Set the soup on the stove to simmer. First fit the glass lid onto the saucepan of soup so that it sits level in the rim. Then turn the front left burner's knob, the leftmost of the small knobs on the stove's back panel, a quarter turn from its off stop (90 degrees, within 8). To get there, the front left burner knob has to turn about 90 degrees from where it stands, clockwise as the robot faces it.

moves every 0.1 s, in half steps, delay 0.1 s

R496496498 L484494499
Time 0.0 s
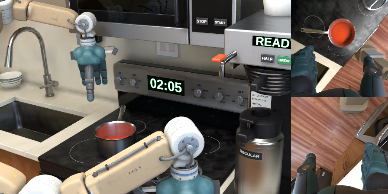C522 R515668436500600500497500600157t500404681i543593684m514593684r486593684l457593684e437629424 L440643636500600500502500400157t500597680i543407683m514407683r486407683l457407683e358558636

R496498498
L482496496500504500500e498508504
L484500497502512498500e495526512
L484508499502520498500e493530513
L486512499502526496500e495544514
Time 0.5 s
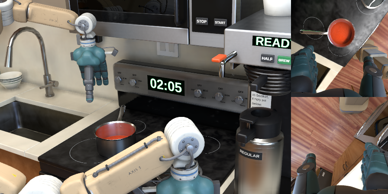C522 R515668436500600500497500600157t500404681i543593684m514593684r486593684l457593684e437629424 L440644636501600501496501400157t500597680i543407683m514407683r486407683l457407683e357560637

L490518497504532496500
L497520494506538495500
L503524490507542493500
L513524485509546493500
L524522480511548491500
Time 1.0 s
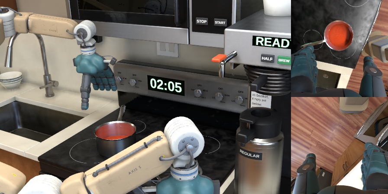C522 R515669436500600500497500600157t500404681i543593684m514593684r486593684l457593684e437629424 L443651635506600505462507408157t500597680i543407683m514407683r486407683l457407683e356572640

L532520475513548489500
L539516469513546489500
L545510464513544489500
L548504460515542489500
L548500460515536489500
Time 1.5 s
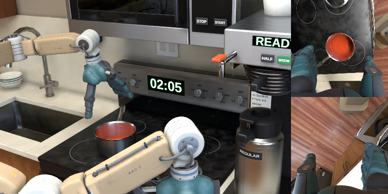C522 R515669436500600499497501600157t500404681i543593684m514593684r486593684l457593684e437629424 L455656628519598511427522435157t500597680i543407683m514407683r486407683l457407683e361600641

L544494460513532489500
L537490463513526489500
L531488467511522491500
L522490474509516493500
L516492481506510495500
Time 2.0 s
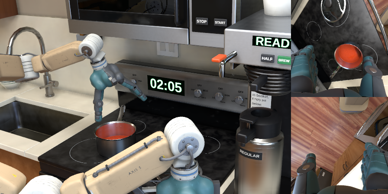C522 R515669436500600499497500600157t500404681i543593684m514593684r486593684l457593684e437629424 L467655618531594516415535460157t500597680i543407683m514407683r486407683l457407683e372619635

L507492489502506498500
hold
hold
L494496499500500498500
hold
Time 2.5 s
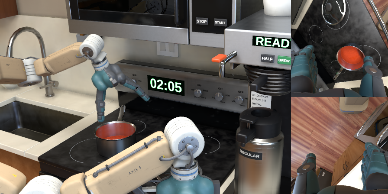C522 R515669436500600500497500600157t500404681i543593684m514593684r486593684l457593684e437629424 L469655616533593517414537464157t500597680i543407683m514407683r486407683l457407683e375623633

L498496496500500498500t500496500i500503500m500503500r500503500l500503500
L507500491499498492500t500491500i500509500m500509500r500509500l500509500
L518506481497496486500t500488500i500512500m500512500r500512500l500512500
L528514472494492479500t500489500i500511500m500511500r500511500l500511500
L539518463492490473500t500490500i500511500m500511500r500511500l500511500
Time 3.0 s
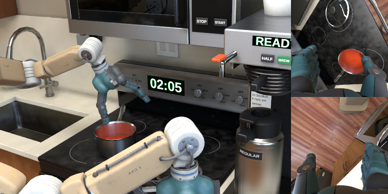C522 R515669436500600500497500600157t500404681i543593684m514593684r486593684l457593684e437629424 L473656614539590516418543462145t500587681i543417684m514417684r486417684l457417684e374625632

L546520458491490469500t500490499i500511500m500511500r500511500l500511500
L552522454487488469500t500490500i500511500m500511500r500511500l500511500
L556526451484486473500t500490500i500511500m500511500r500511500l500511500
L561530447482486474500t500490500i500511500m500511500r500511500l500511500
L565532443480486480500t500490500i500511500m500511500r500511500l500511500
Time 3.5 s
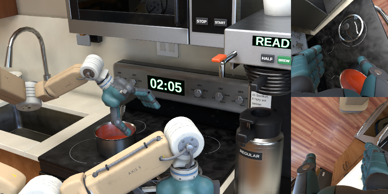C522 R515668436500600499497501600157t500404681i543593684m514593684r486593684l457593684e437629424 L488663602560579512437556447115t500574681i543433684m514433684r486433684l457433684e376643620

L565532441477484486500t500490500i500511500m500511500r500511500l500511500
L568534438474484494500t500490500i500511500m500511500r500511500l500511500
L565536439474484502500t500490500i500511500m500511500r500511500l500511500
L563534443475484508500t500490500i500511500m500511500r500511500l500511500
L559534449479484514500t500490500i500511500m500511500r500511500l500511500
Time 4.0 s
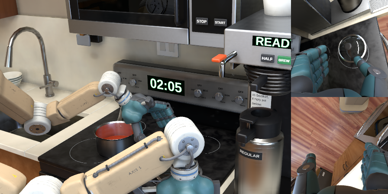C522 R515669436500600499497501600157t500404681i543593684m514593684r486593684l457593684e437629424 L507674587563577504450545426086t500561681i543450684m514450684r486450684l457450684e388658598

L552532458480484520500t500490500i500505500m500505500r500505500l500505500
L545530468482486525500t500489500i500505500m500505500r500505500l500505500
L538526479484488525500t500499499i500501499m500501499r500501499l500501499
L529524486488490523500t500494499i500506499m500506499r500506499l500506499
L517516491492492517500t500498500i500501500m500501500r500501500l500501500
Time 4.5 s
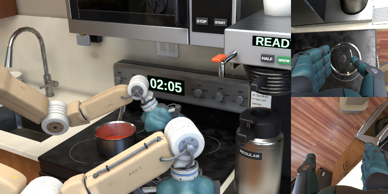C522 R515669436500600499497501600157t500404681i543593684m514593684r486593684l457593684e437629424 L521684578546589496454521414067t500550681i543458684m514458684r486458684l457458684e409652585

L506506495495494512500t500495500
L500500498t500499500i500499500m500499500r500499500l500499500
L498498500498500502500t500491498i500503499m500503499r500503499l500503499
Lt500497500i500499500m500499500r500499500l500499500
Lt500495499i500501500m500501500r500501500l500501500
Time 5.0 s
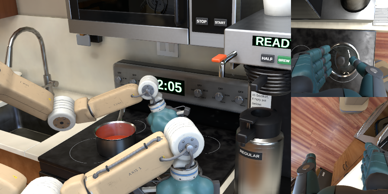C522 R515669436500600500497500600157t500404681i543593684m514593684r486593684l457593684e437629424 L523686577539592494455513412059t500545680i543461683m514461683r486461683l457461683e416646582

Lt500500501i500499500m500499500r500499500l500499500
Li500499500m500499500r500499500l500499500
Lt500501500
hold
L494494497
L494492497
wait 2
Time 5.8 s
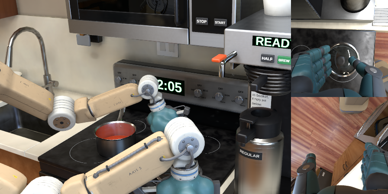C522 R515669436500600500497500600157t500404681i543593684m514593684r486593684l457593684e437629424 L523686577539592494455513412059t500544680i543460683m514460683r486460683l457460683e415646583

hold
L496504500
L496516502
L494528501
L494532501
L496532502502498500500
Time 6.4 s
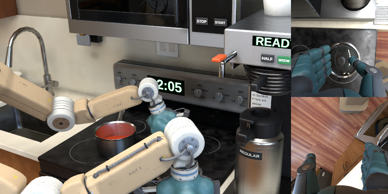C522 R515669436500600500497500600157t500404681i543593684m514593684r486593684l457593684e437629424 L523689578539592494455513412059t500544680i543460683m514460683r486460683l457460683e415647582

L496528502
L496520500
L496512498500500498500
L496504498
hold
